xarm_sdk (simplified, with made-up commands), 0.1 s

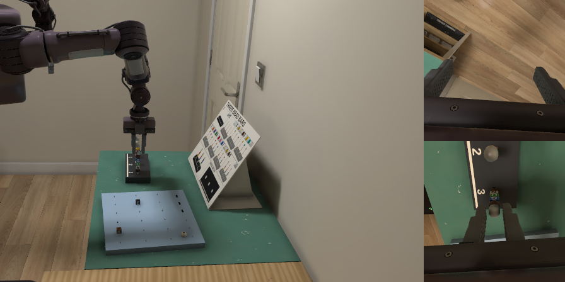R 499 -139 119, 0 0 -100, 90 -43 0, 22. L 351 375 320, 0 0 -100, 0 100 0, 110. Base. Camera -267 -1477 764, 59 72 -36, 79 -61 8
right.set_servo_cartesian([498.5, -139.3, 119.0, 179.9, 0.2, 64.5])
right.set_gripper_position(169)
left.set_servo_cartesian([350.5, 374.5, 319.9, -179.9, -0.1, -180.0])
left.set_gripper_position(850)
base.move(0.0, 0.0, 0.0)

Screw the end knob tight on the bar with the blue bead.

right.set_servo_cartesian([498.1, -140.0, 118.4, 180.0, 0.2, 91.5])
left.set_servo_cartesian([350.5, 374.0, 319.6, -179.9, -0.1, -180.0])
base.move(-0.1, -0.2, 0.0)
